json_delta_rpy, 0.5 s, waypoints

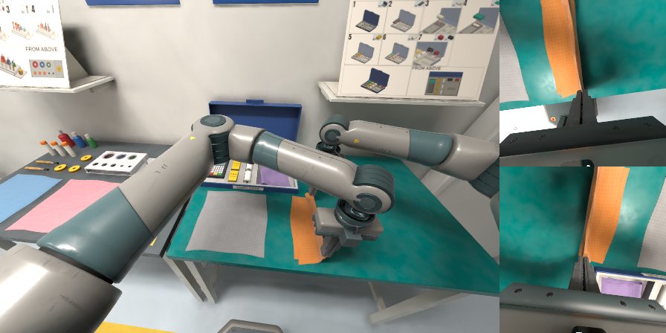R 594 -185 60, 0 0 -100, 1 100 0, 2. L 371 -185 60, 0 1 -100, 0 -100 -1, 2. Base. Head 6 40. Camera 140 7 549, 76 8 -65, 11 -99 0

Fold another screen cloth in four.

{"right": {"position": {"x": 0.8, "y": -30.5, "z": -28.5}, "rotation": {"roll": 0.0, "pitch": -0.1, "yaw": 0.0}, "grip": 0.00}, "left": {"position": {"x": 0.1, "y": -30.7, "z": -28.6}, "rotation": {"roll": -0.2, "pitch": -0.1, "yaw": 0.0}, "grip": 0.00}, "base": {"forward": -0.1, "left": -0.1, "turn_left": 0.0}, "head": {"pan": -0.1, "tilt": -0.1}}
